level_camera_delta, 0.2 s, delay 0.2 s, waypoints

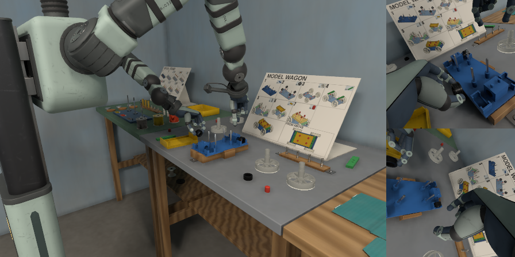R 139 233 856, 0 100 1, 35 -1 94, 24, tips 12 14 105, 13 64 105, 5 37 62, -9 34 55. L 8 296 953, 30 84 -44, -89 8 -45, 13, tips 12 -21 104, 13 -56 105, 6 -37 54, -8 -35 48. Base. Camera 374, -1 28 96, 100 4 0

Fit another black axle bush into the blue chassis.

R500500500501500501499t500500500i500499500m500500499r500500500 L494506469476492496487t501493498i501507498m500500500r500500500
